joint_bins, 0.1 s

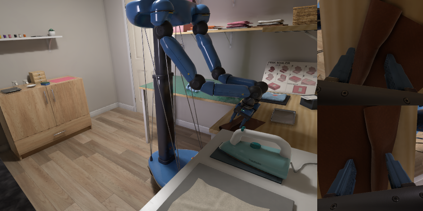R joints -20 28 60 7 -107 -69, 488 -37 834, -35 0 -94, -94 -1 35, 55. L joints -15 26 63 6 -109 -74, 493 82 833, -35 -1 -94, 94 0 -35, 55. Torso joints 732. Base. Camera 831 -1129 1380, -63 69 -36, 76 65 -6

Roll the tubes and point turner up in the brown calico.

126 121 143 124 130 129 159 127 122 142 125 130 129 159 128 128 128 128
